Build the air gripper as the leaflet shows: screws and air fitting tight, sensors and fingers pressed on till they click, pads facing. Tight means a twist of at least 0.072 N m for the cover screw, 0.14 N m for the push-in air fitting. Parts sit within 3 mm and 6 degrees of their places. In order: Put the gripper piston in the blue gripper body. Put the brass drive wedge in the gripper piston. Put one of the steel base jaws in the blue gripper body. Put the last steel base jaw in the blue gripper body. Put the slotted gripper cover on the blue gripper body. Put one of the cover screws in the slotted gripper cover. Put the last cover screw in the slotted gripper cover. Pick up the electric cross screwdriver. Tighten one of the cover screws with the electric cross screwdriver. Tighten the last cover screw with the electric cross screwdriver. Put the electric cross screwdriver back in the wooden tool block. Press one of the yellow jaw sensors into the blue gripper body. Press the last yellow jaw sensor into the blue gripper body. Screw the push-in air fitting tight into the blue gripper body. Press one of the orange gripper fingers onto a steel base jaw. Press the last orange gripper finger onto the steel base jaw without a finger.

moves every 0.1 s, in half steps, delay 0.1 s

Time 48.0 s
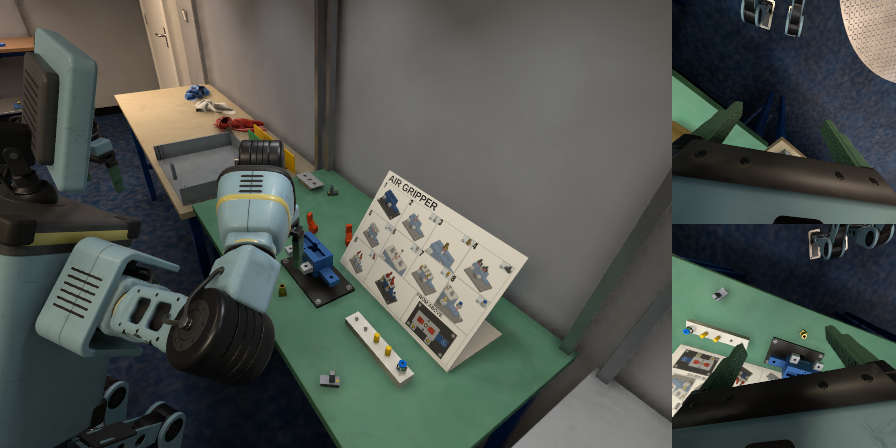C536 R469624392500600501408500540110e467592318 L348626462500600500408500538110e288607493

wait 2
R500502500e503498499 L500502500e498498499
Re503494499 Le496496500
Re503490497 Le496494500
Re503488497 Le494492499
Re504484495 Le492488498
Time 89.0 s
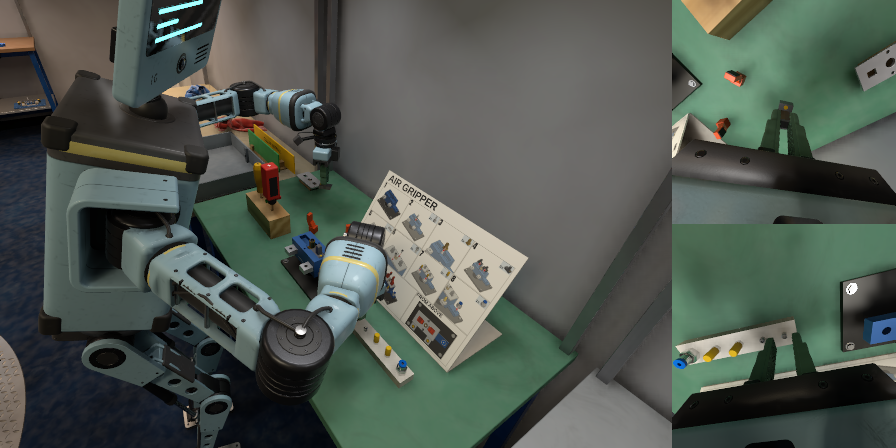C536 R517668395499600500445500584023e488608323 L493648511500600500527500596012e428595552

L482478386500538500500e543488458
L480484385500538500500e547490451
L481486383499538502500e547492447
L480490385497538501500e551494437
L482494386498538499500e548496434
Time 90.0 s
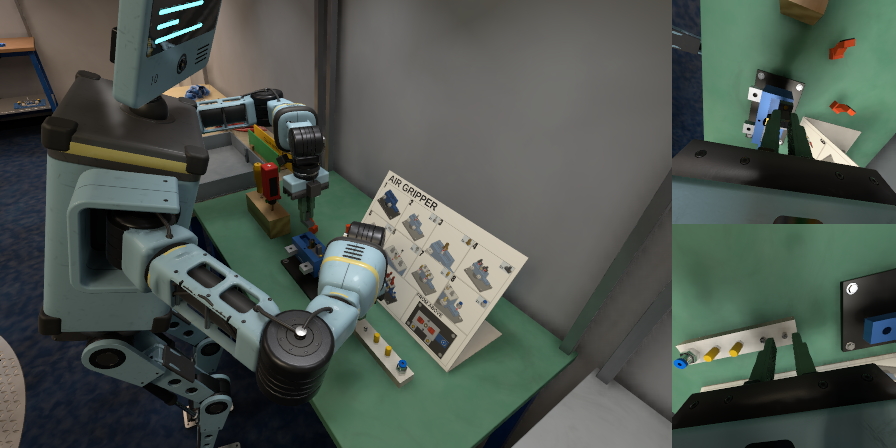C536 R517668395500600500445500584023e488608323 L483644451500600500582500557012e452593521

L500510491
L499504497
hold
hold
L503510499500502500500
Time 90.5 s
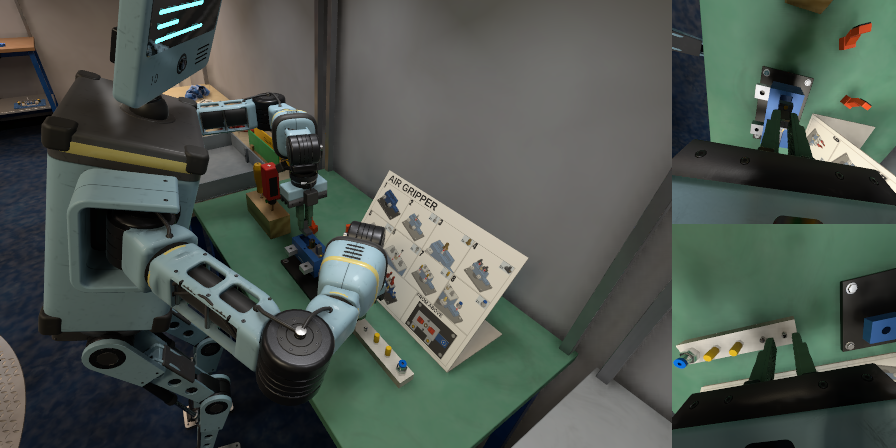C536 R517668395500600500445500584023e488608323 L482646449500600500583500555012e452594520

L503520499
L502526496
L502526496
L501520498
L500512500
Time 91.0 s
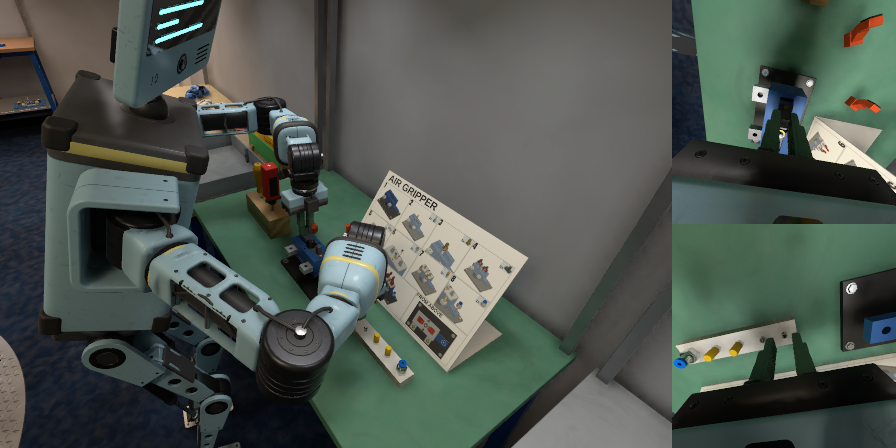C536 R517668395500600500445500584023e488608323 L483652449500600500584500555012e452597519

L502504501
L504502502
L504500502
hold
L501502503
L500504500
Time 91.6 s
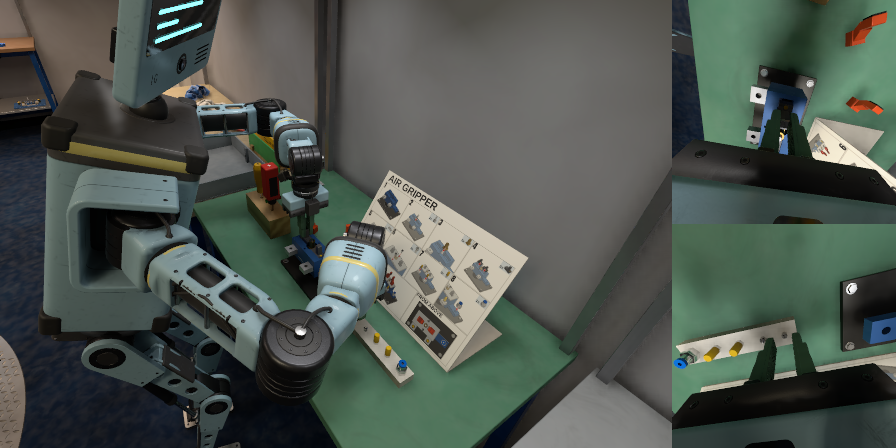C536 R517668395500600500445500584023e488608323 L483653449500600499584500555012e452598520

L498504499
hold
hold
hold
L500504500
L500508500
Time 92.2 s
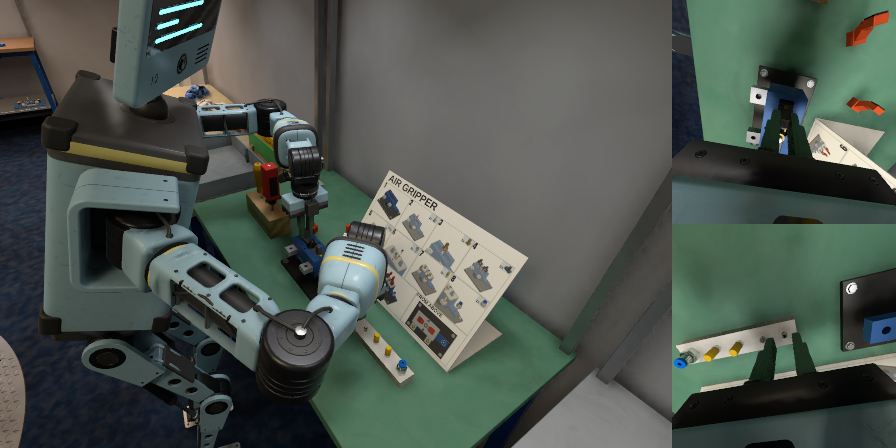C536 R517668395500600500445500584023e488608323 L483653449500600500584500555012e452598520

L500510500
L500508500
hold
L500502500
hold
hold
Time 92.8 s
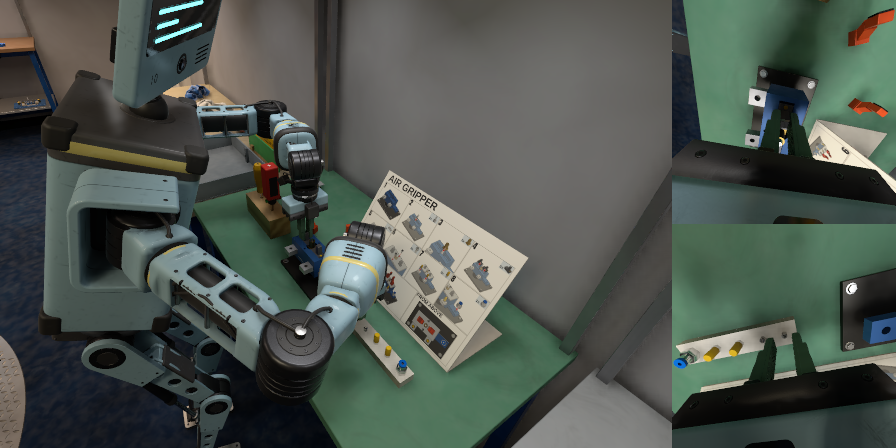C536 R517668395500600500445500584023e488608323 L483655449500600500584500555012e452599519

L500502500500500500514
L500502500500500500512
hold
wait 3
L500482500
L500462504500500500505
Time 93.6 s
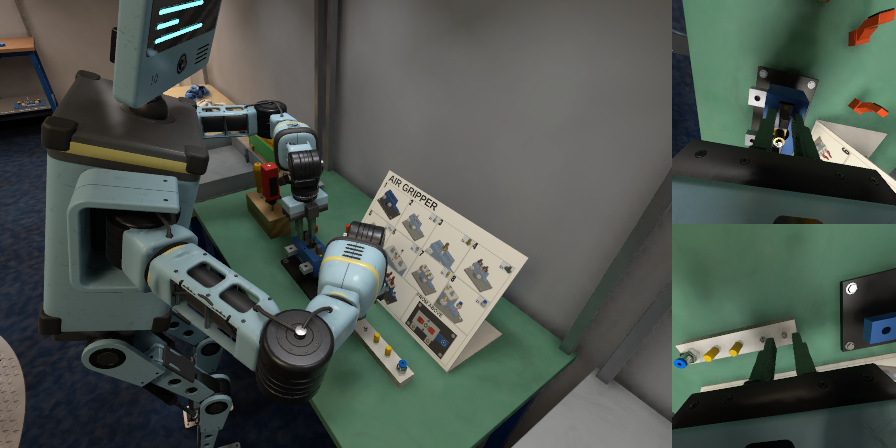C536 R517668395500600500445500584023e488608323 L483655449500600500584500555024e452599519

L499436522e492460518
L498422547500500500503e481452537
L496436582e466464564
L495464608499500502507e451484583
L495484621
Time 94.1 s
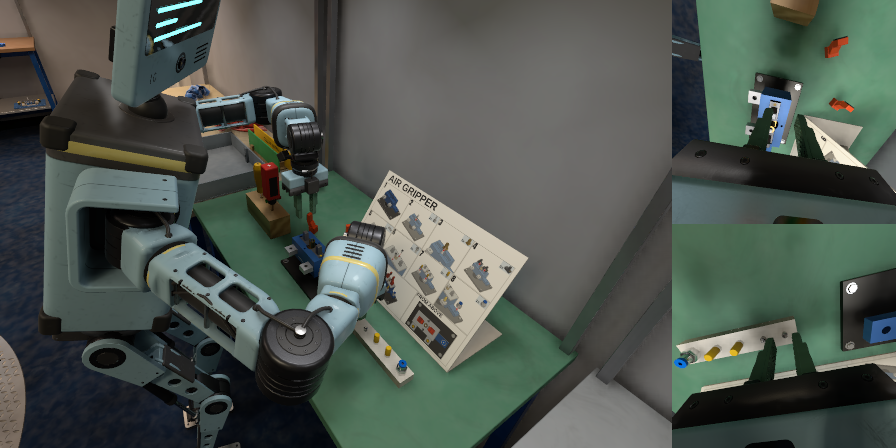C536 R517668395500600500445500584023e487608323 L483640459501600500584499555032e448590528

L494492623500500500506
L493506625
L493510625502500501506
L494514623e430506562
L495518621500498500506e431506554
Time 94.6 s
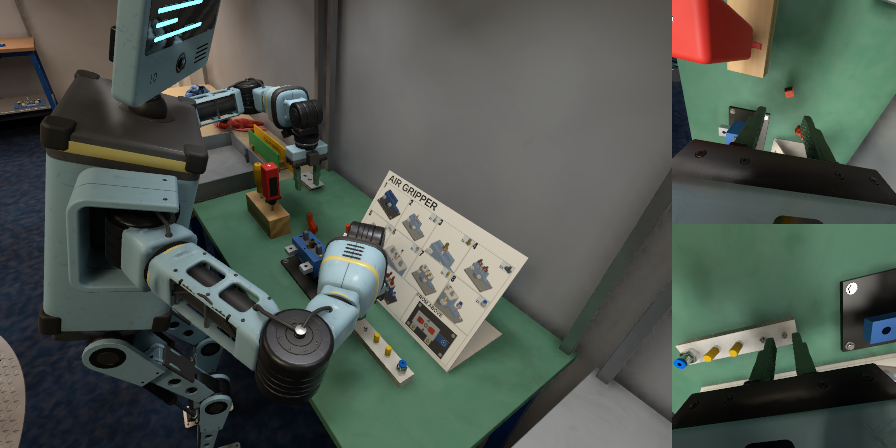C536 R517668395500600500445500584023e487608323 L481639492500600499584500555051e431592550

L495522621e432510548
L494526623500500500506e435514541
L495530621e438514533
L496532619502500501506e444514527
L494536618e451512521
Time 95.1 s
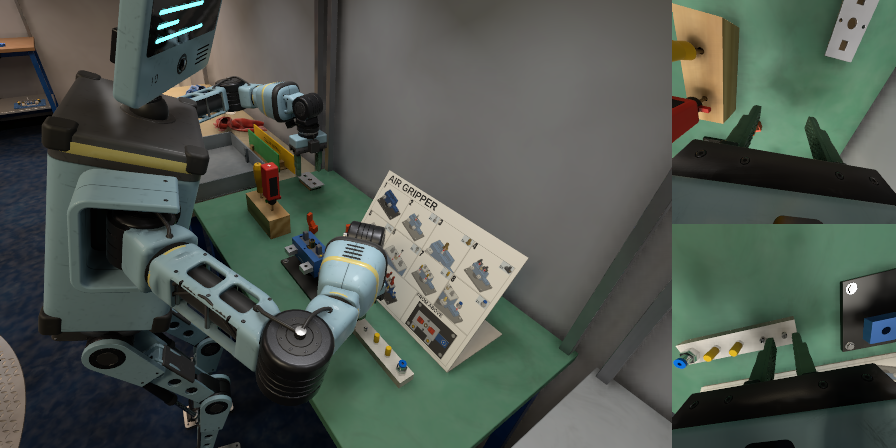C536 R517668395500600500445500584023e488608323 L480645525500600499584501555063e413595562

L495544617500498500506e457514518
L496546615501498498500
L495552608501500498503
L496556591
L497554569
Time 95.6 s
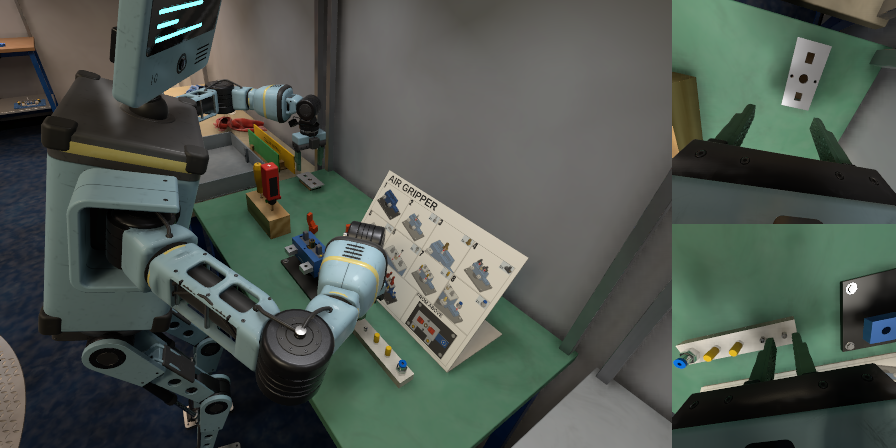C536 R517668395500600500445500584023e488608323 L478657556500600499583500555078e402599567

L499544541
L501532518
L500516504
L500504500
hold
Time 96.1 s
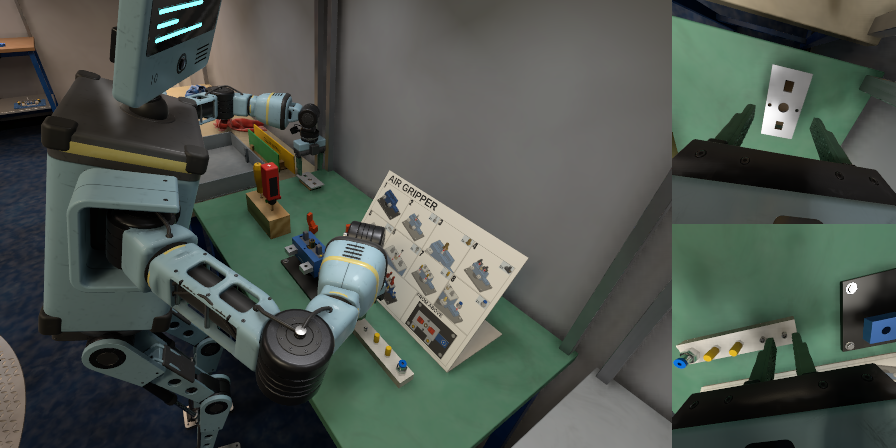C536 R517668395500600500445500584023e488608323 L478667566500600499583500555078e402603567

hold
hold
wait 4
L501512498
L501524498
L500536500
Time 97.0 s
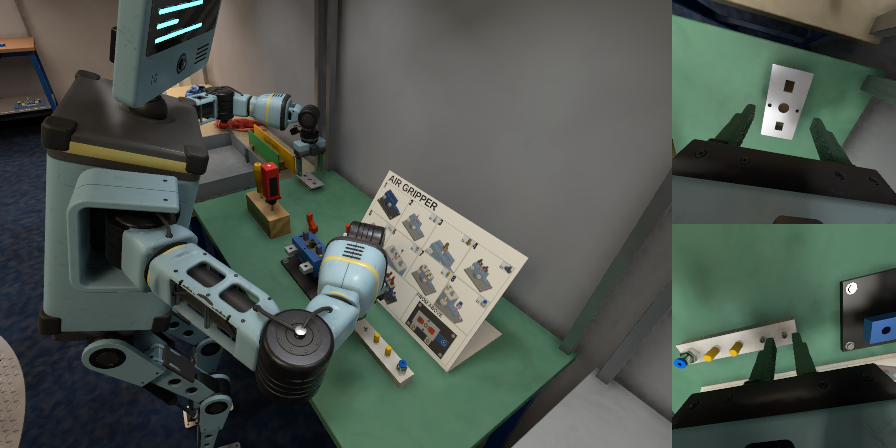C536 R517668395500600500445500584023e488608323 L478669566500600499583500555078e402604567

L500538500
L498532499
L499520497
L500508500e503496499
hold
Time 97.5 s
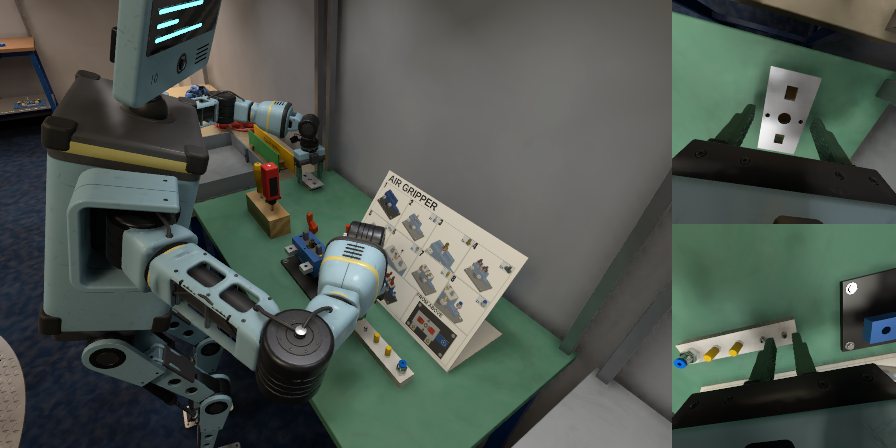C536 R517668395500600500445500584023e488608323 L478677566500600500583500555078e402607566

hold
L501502498500498500460
L500500500500498500460
L500500500500500500460
L500500500500500500460
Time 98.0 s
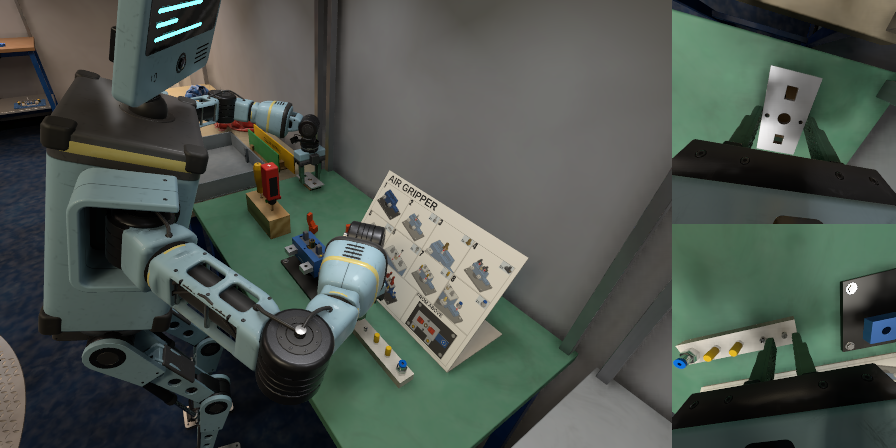C536 R517668395500600500445500584023e487608323 L478677566500600500583500556058e403606566

L500498500500500500490
L500498500500500500490
L500500500500500500490
L500500500
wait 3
L501482498
L501462494
L503436469
L503422440498500499500
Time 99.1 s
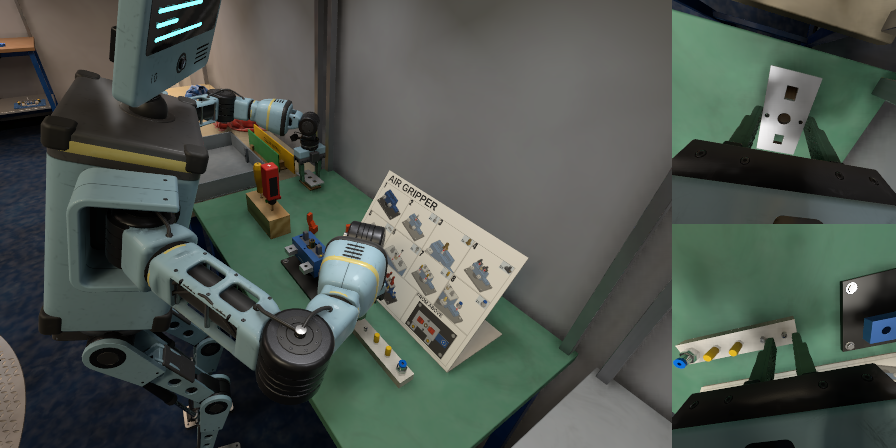C536 R517668395500600500445500584023e487608323 L478671565500600500583500556058e402604566

L507424413496500498500
L507438398496500498500e517476497
L509450385496502498500e526480492
L510456382495502497500e537486486
L511462380495500497500e543490482
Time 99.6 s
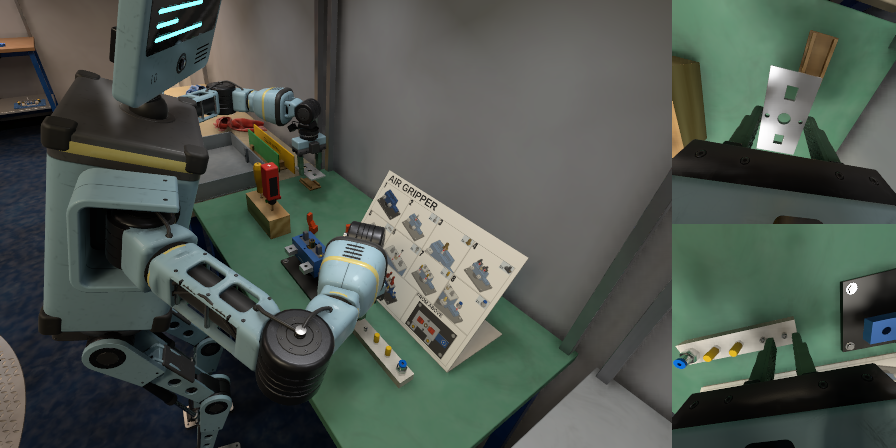C536 R517668395500600500445500584023e487608323 L480655542502600498583499556058e405599566

L509470379495500497500e549492479
L509472379495500497500e554492474
L510474377495500497500e559492468
L511478375495500497500e564492461
L511482375495500497500e567494454
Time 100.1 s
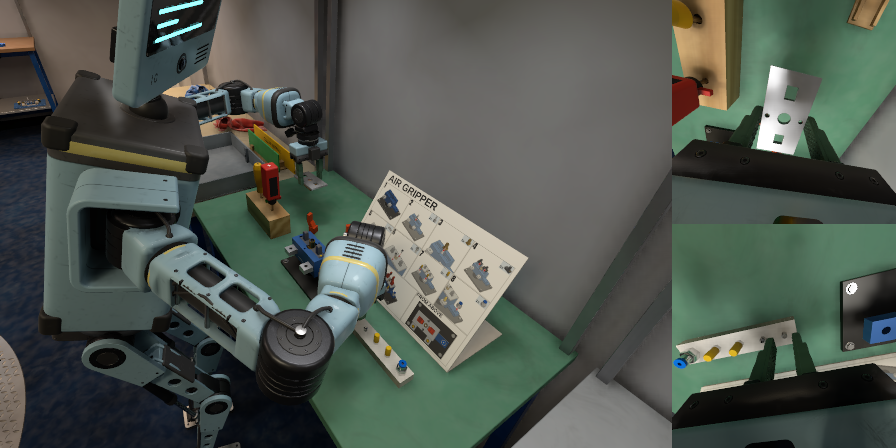C536 R517668395500600500445500584023e488608323 L482647509505600493583500556058e418597559

L510486377495500497500e568496448
L510486377495500497500e569494441
L511490375495500497500e568496434
L511494375495500496500e566498427
L511496375495500496500e562498423
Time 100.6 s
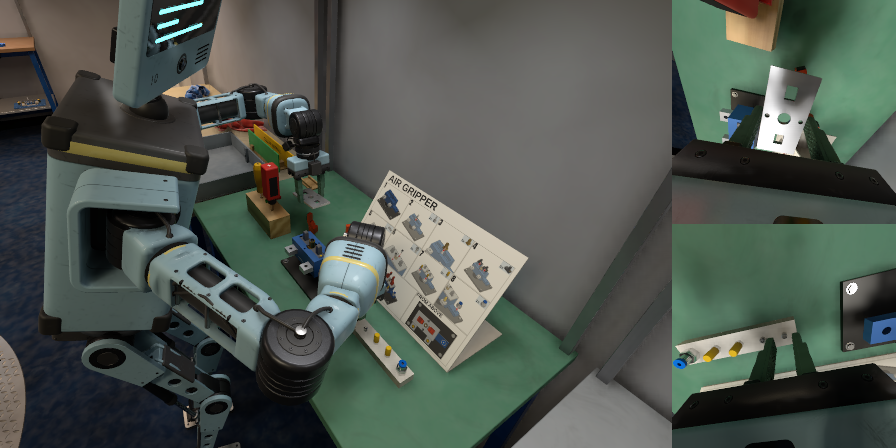C536 R517668395500600500445500584023e488608323 L485643476507599489583501556058e437595544

L509504379495500497500e557504418
L508506391e546504424
L505514412496500498500e534508436
L504518443
L503518470
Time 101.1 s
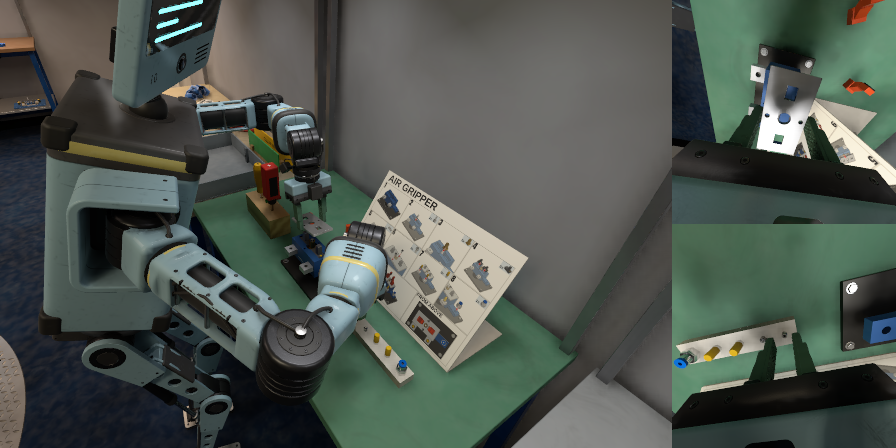C536 R517668395500600500445500584023e487608323 L487644446509599486583500556058e451596523

L502510490499500497500
L501504498
hold
hold
L500508500
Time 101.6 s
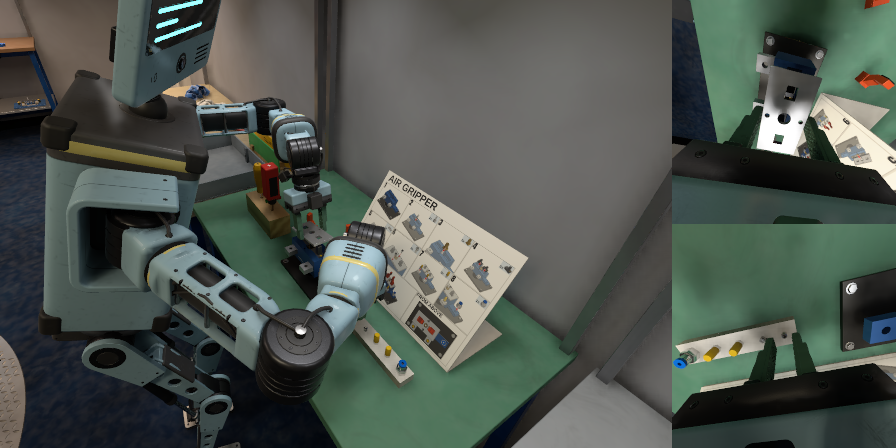C536 R517668395500600500445500584023e487608323 L488647442511598485583500556058e452597520

L499518502502502501500
L499524502
L500522500
L500516500
L500510500
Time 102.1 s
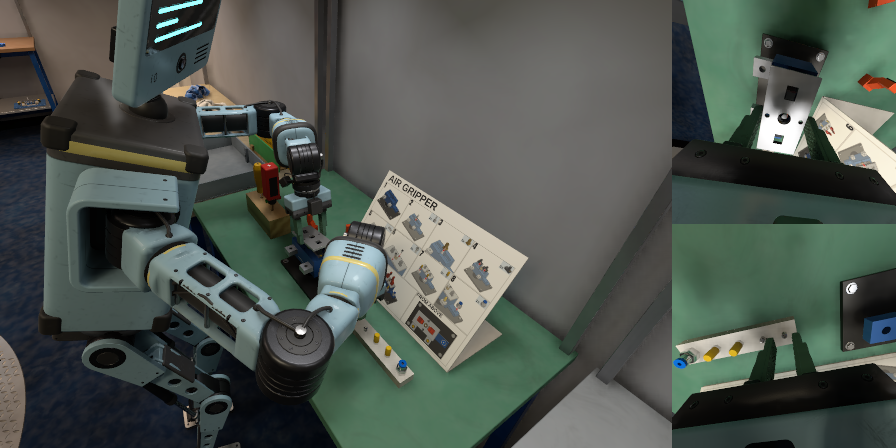C536 R517668395500600500445500584023e487608323 L488652442510598485583500555058e452600520

L501506498
L502502496
L502500496
L503500497502500501500
L503500499508500506500
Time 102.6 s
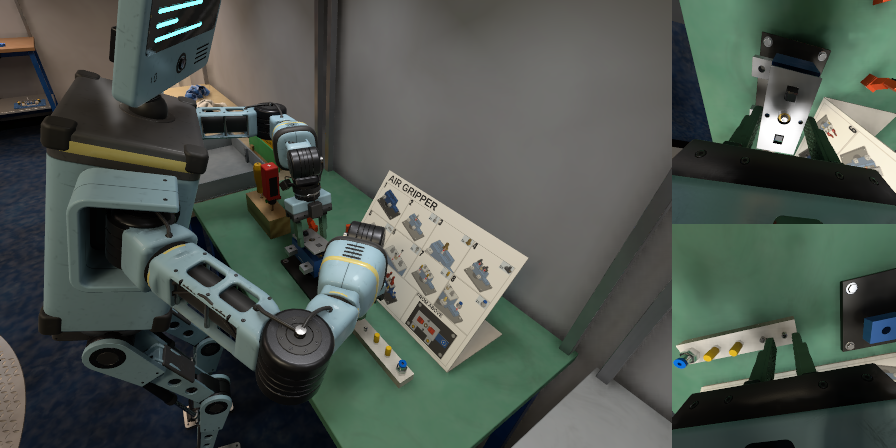C536 R517668395500600500445500584023e487608323 L488653441510598485583500555058e452601520

L500502500515500511500
L498502499518500513500
L497502501517500510500
L499500502510500507500
hold
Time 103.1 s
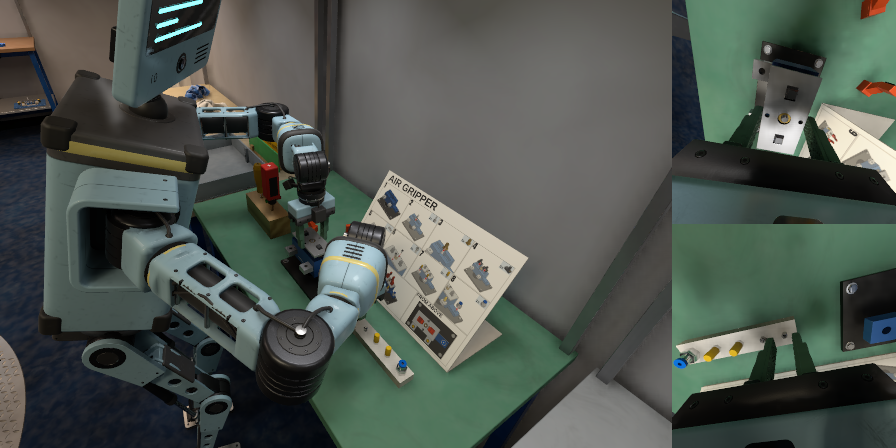C536 R517668395500600500445500584023e487608323 L488654441502600498583500555058e455598512

L499500502502500501500
hold
hold
L500504500
L500514500
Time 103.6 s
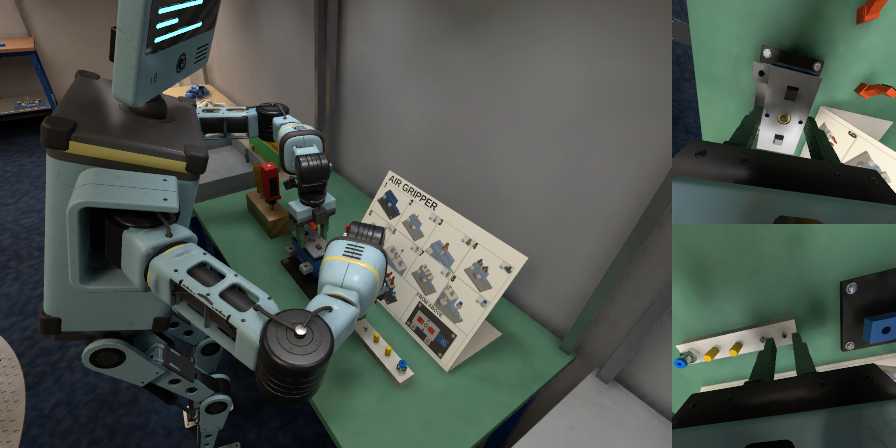C536 R517668395500600500445500584023e487608323 L488654442500600500583500555058e455598511

L500518500
L500514500
L500508500
hold
hold
